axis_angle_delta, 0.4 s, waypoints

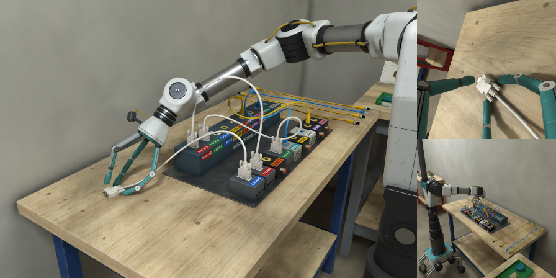R 659 134 21, 21 68 -70, -21 -67 -71, 47, tips 0 -30 199, 26 15 199, -25 15 199. Base. Camera -16 684 532, 52 -75 -41, -82 -57 0

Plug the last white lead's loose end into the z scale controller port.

position: 0.0 0.0 -0.4; gripper: 4.9; thumb: 0.0 0.0 0.0; index: 0.1 0.2 0.1; middle: -0.1 0.1 0.1
base: 0.0 0.0 0.0
